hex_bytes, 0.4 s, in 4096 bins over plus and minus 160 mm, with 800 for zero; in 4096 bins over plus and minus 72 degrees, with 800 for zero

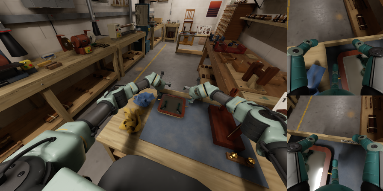R 368 504 615, 9 69 71, 76 42 -50, 99, tips 0 -58 147, 50 29 147, -50 29 147. L 161 505 696, 42 70 58, 90 -42 -14, 99, tips 0 58 146, 50 -29 147, -50 -29 147. Base. Head 21 40. Camera 604, 0 65 76, 100 0 0

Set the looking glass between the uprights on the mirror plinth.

76F86B8A57F780480B4C38008008008008008008008008007707948AB8008008004C5800800800800800800800800800800800800800800
